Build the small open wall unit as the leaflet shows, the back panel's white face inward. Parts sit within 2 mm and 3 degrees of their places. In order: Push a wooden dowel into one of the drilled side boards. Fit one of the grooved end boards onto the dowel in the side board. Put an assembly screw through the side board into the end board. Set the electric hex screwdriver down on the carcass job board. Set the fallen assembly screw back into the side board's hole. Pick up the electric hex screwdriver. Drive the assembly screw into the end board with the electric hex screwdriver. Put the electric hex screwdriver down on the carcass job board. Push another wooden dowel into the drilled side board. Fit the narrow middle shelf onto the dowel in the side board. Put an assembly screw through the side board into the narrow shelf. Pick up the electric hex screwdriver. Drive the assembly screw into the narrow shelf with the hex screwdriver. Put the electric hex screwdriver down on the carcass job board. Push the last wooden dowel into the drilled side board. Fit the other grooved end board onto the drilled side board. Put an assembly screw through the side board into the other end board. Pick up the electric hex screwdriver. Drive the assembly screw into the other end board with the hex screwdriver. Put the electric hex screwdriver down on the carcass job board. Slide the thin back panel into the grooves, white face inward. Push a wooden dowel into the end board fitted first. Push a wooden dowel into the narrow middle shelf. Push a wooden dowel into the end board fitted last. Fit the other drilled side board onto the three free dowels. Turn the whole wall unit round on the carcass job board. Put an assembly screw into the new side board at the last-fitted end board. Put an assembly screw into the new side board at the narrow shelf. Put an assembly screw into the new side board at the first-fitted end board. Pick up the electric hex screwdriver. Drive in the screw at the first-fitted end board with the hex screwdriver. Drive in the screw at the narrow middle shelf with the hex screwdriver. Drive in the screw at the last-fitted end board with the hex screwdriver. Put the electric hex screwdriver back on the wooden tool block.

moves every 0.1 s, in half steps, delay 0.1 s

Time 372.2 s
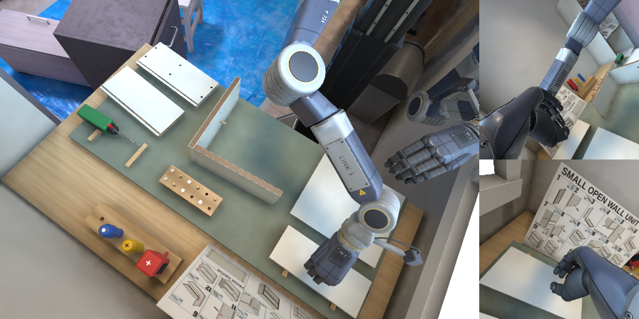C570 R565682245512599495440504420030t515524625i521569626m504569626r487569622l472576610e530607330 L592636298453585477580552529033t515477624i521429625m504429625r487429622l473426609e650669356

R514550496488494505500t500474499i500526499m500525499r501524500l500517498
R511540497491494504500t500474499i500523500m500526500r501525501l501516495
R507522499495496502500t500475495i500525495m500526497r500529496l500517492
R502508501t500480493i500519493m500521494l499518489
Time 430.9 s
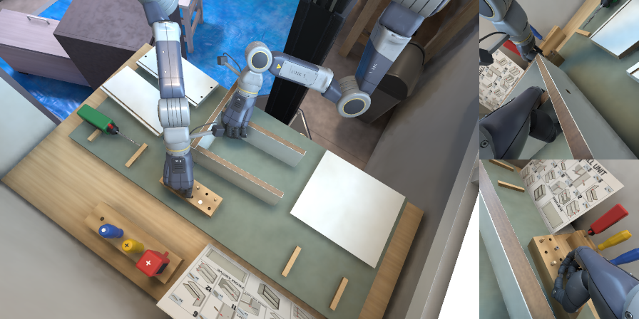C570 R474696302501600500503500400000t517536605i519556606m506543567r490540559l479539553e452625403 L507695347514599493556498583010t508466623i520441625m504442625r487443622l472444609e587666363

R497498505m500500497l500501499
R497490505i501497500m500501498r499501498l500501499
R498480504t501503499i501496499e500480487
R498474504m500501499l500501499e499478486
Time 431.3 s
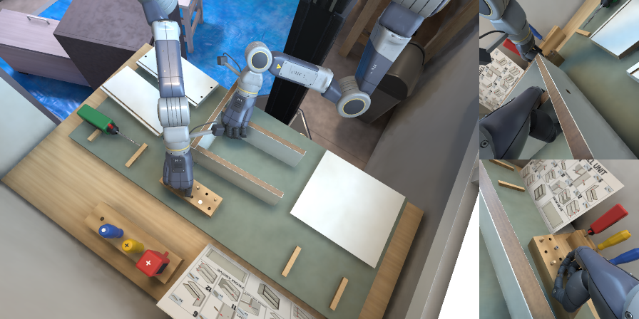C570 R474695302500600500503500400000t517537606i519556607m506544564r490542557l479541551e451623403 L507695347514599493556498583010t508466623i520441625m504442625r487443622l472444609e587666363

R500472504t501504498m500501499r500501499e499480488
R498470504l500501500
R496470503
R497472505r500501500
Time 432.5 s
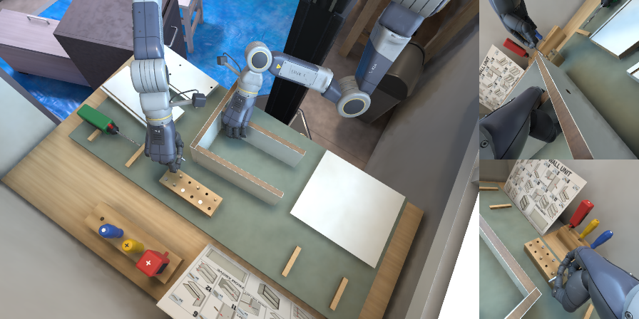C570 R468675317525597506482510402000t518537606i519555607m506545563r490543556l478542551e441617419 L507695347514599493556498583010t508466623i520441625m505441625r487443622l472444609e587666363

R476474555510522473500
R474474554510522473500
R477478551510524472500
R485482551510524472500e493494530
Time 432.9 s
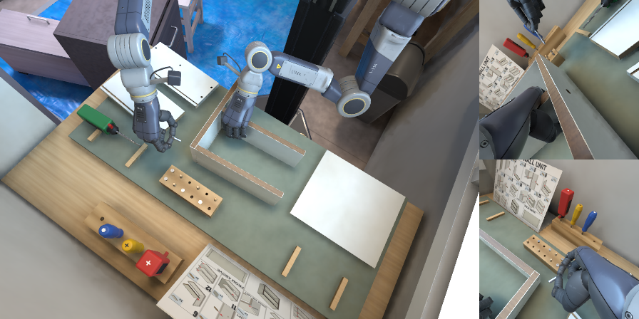C570 R464668328546589506468523408000t518537606i519555607m506545563r490543556l478542551e439619431 L507695347514599493555498583010t508466623i520441625m506441625r487443622l473443609e587666363

R493492548510524473500
R501504541510522473500
R509514539510522473500
R514518537510524473500
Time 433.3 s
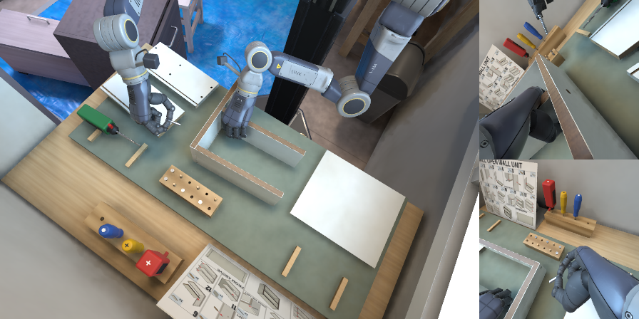C570 R463666336562579503459535416000t518537606i519555607m506545563r490543556l478542551e438620438 L507695347514599492555498583010t508466623i520441625m506441625r487443622l473443609e587666363

R517520536510524473500
R517520536510522473500
R517520536510522473500e509516525
R517520536510524473500
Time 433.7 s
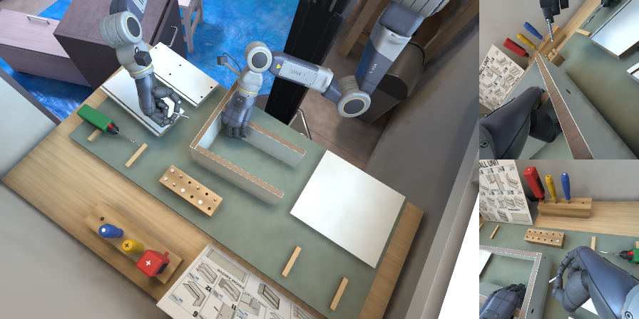C570 R468669344576565495453550427000t518537606i519555607m506545563r490543556l478542551e441626446 L507695347514599493555498583010t508466623i520441625m506441625r487443622l473443609e587666363

R517522536509524475500
R517522536510524473500
R517520536510522473500
R519520537510522473500
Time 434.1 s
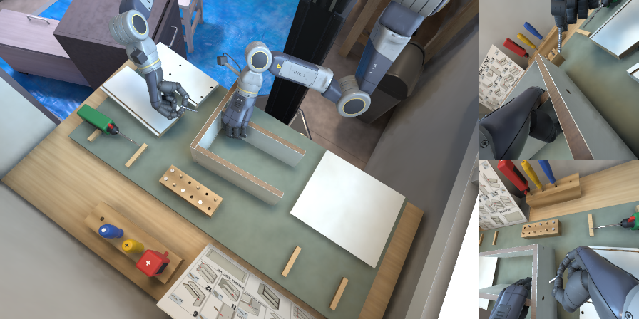C570 R473673352587547482452567443000t518537606i519555607m506545563r490543556l478542551e447633458 L507695347514599493555498583010t508466623i520441625m506441625r487443622l473443609e587666363

R519520537510524473500e523520534
R519520537510524473500e524518535
R519522537509522475500e530520534
R520522535509522475500e532520533
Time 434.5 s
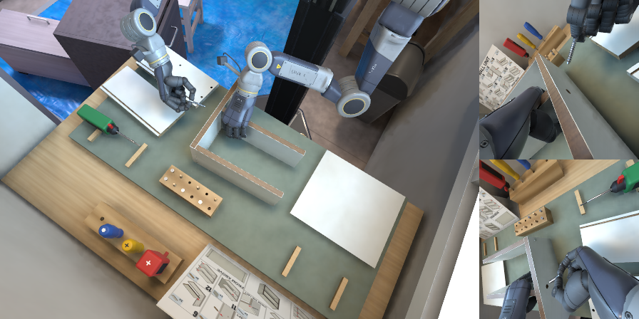C570 R478677359590530469458580456000t518537606i519555607m506545563r490543556l478542551e454639468 L507695347514599493555498583010t508466623i520441625m506441625r487443622l473443609e587666363

R522522527510524473500e532520526
R526524516510524473500e529522518
R528528503509522475500e527522505
R528528494508518477500e522522496
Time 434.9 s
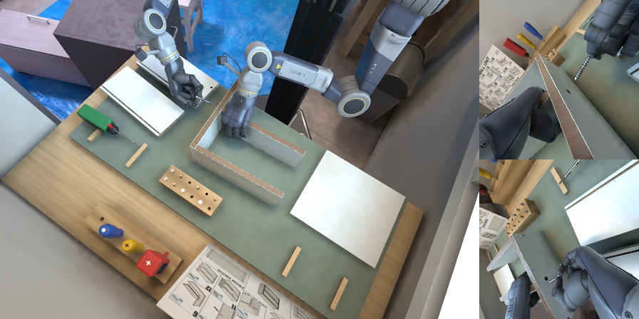C570 R483681363587515454468590470000t518537606i519555607m506545563r490543556l478542551e462644474 L507695347514599492555498583010t508466623i520441625m506441625r487443622l473443609e587666363

R520522492507514483500e514518491
R512516495503510490500e506512492
R505510498502504496500
hold
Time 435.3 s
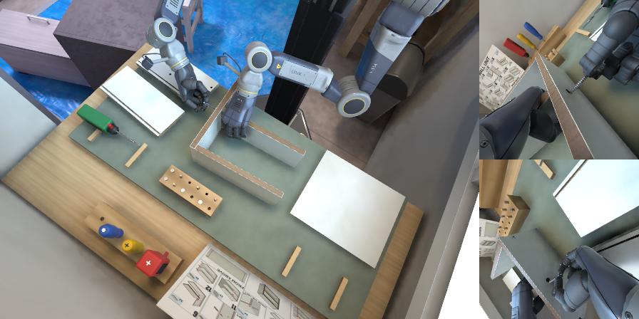C570 R487685361584508446476594476000t518537605i519555607m506545563r490543556l478542551e464646473 L507695347515599493555498583010t508466623i520441625m506441625r487443622l473443609e587666363

R499502502500500500500
hold
hold
R496502500498502499500
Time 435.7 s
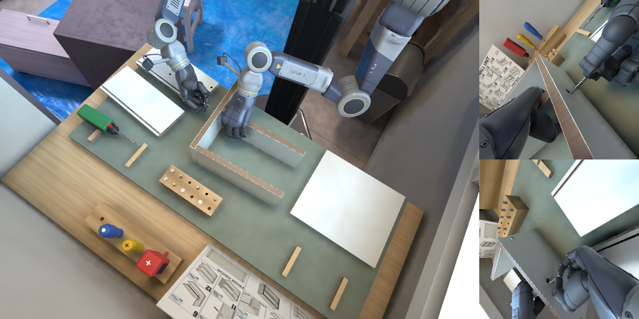C570 R487685361584508446476594476000t518537605i519555607m506545563r490543556l478542551e464646473 L507695347514599493555498583010t508466623i520441625m506441625r487443622l473443609e587666363

R493502501
R494504499499502497500 Lt509453471l500502500
R499504497499504497500
R505502496t501503500i500496498
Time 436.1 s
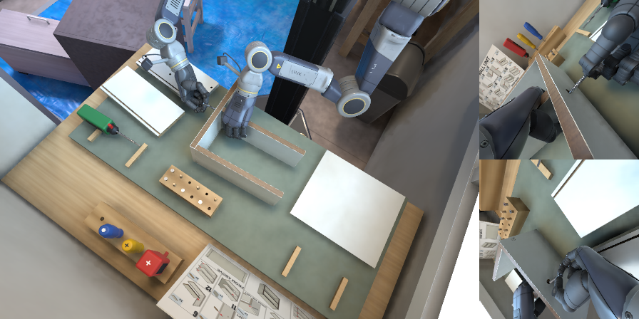C570 R487685360583506444477594476000t518537605i519555607m506545563r490543556l478542551e465647473 L507695347514599493555498583010t508466623i521441625m506441625r487443622l473444609e587666363

R509502496
R512502495
R512502495
R509504496
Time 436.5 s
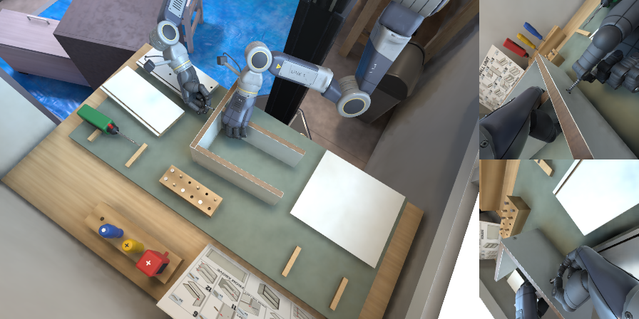C570 R489684358582506443477594476000t518537606i519555607m506545562r490543556l478542551e465648472 L507695347515599492556498583010t508466623i521441625m506441625r487443622l472444610e587666363

R505504498
R502502501
hold
hold
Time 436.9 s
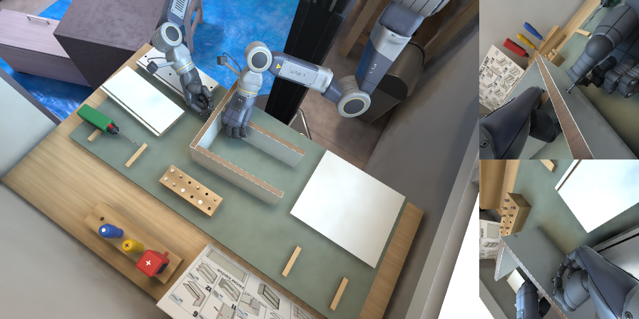C570 R491685357582506443477594476000t518537606i519555607m506545562r490543556l478542551e465648472 L507695347515599492556498583010t508466623i521441625m506441625r487443622l472444610e587666363

Ri501497499
Rt500501500i500499500
Rt500499500i500501500
Rt500498500i499502500
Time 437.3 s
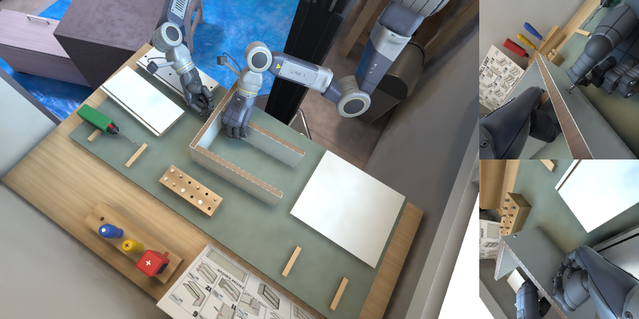C570 R491685357582506443477594476000t518537606i519555608m506545562r490543556l478542551e465648472 L507695347515599492556498583010t508466623i521441625m506441625r487443622l472444610e587666363

Rt500496500i499503499
Rt500495501i499504499
Rt500494501i499507500m500499505r500498503l500498504
Rt500496500i499506501m500498507r500499503l500499503
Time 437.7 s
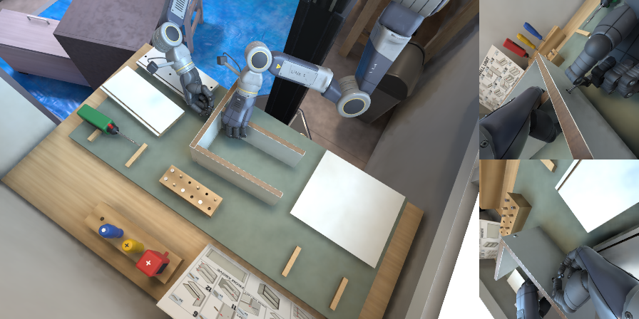C570 R491685357582506443477594476005t518532607i518559607m506545563r490543556l478542551e465648472 L507695347515599492556498583010t508466623i521441625m506441625r487443622l473444610e587666363

Rm500499508r500498506l501498505
Rm500500506r500499504l500500503
Ri500501500m500500504l500500503
Rr500500502l500500502
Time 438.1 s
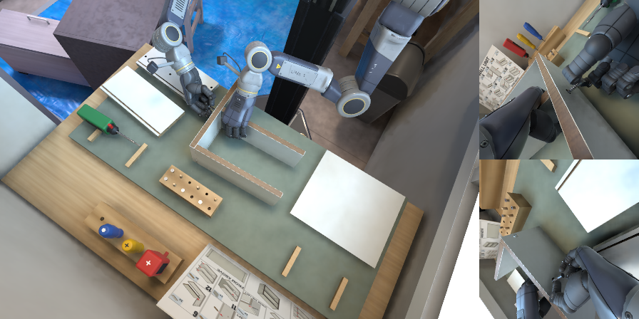C570 R491685357582506443477594476010t518529607i518565608m506543572r490541562l478540556e465648472 L507695347515599492556498583010t508466623i521441625m506441625r487443622l473444610e587666363

Rm500500502r500500502
Rr500500502l501500501
Rr500500502l501500501
hold
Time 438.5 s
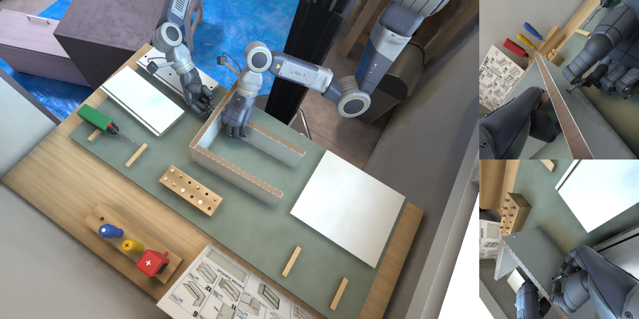C570 R491685357582506443477594476010t518529607i518565608m506543574r490541564l478540558e465648472 L507695347515599493556498583010t508466623i521441625m506441625r487443622l473444610e587666363

R495504506l500499501 Ll502502499
R488502510
R481500515
R474496520
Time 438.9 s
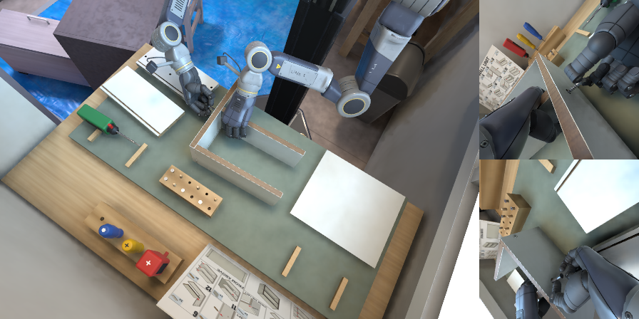C570 R489684358582506443477594476011t518529607i518565608m506543574r490541566l478539559e466647473 L507695347515599493556498583010t508466623i521441625m506441625r487443622l473444609e587666363

R463486528
R455476533
R455468535
R455462533e484472518
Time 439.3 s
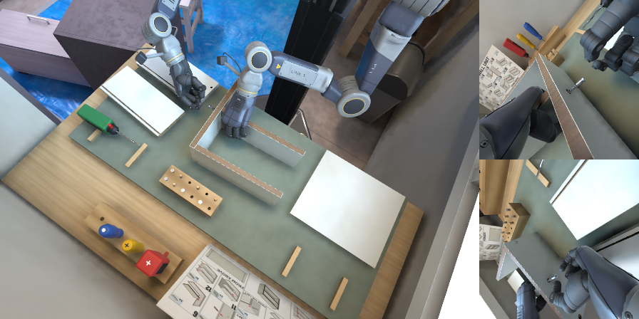C570 R481680364582506443477594476011t518529607i518565608m506543574r490541566l478539559e465644477 L507695347515599493556498583010t508466623i521441625m506441625r487443622l473444609e587666363

R465468527
R476480519
R488492510 Ll500502499
hold
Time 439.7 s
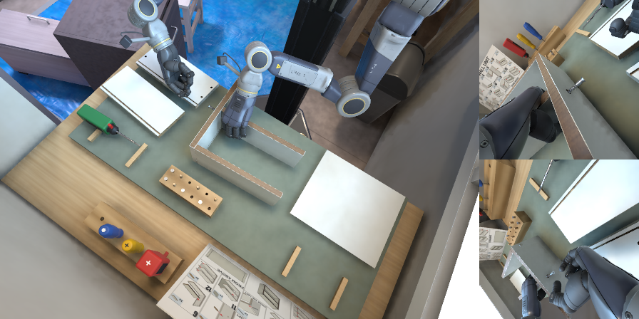C570 R474674369582506443477594476011t518529607i518565608m506543574r490541566l478539559e463640480 L507695347515599493556498583010t508466623i521441625m506441625r487443622l473444609e587666363

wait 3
R496502503t500499501i500501502m500500501
Rt500493509i499509511m499501509r500500504l501500501
Rt501479517i499523517m498514534r499501526l501498514
Rt500467515i502532513m498537546r496526551l499510538
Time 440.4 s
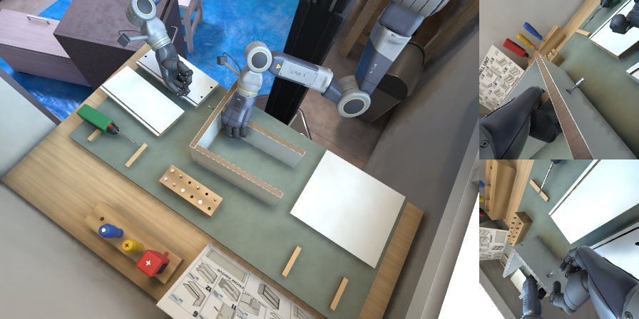C570 R474673369582506443477594476019t518524613i517572616m506543581r490540569l479539561e463640480 L507695347514599493556498583010t508466623i521441625m506441625r487443622l473444609e587666363

Rt498468506i501528504m499557537r496552549l494542546
Rt497481500i504512500m500542517r498562526l492562527
Rt498492498i503506499m500524501r501535505l495549504
Rm500511499r501517498l499524494
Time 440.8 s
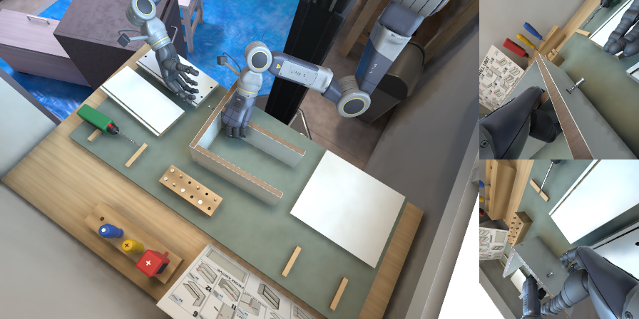C570 R474673369582506443477594476096t516489624i519603625m504598627r487596624l472588609e463640480 L507695347514599493556498583010t508466623i521441625m506441625r487443622l473444609e587666363

Rr500507498l500510495
Rr500506499
R496502503499498502500t499509501i500491501m500493500r500494500l500498501
R488502501499496506500t499517501i500485501m500489499r500488500l500492504
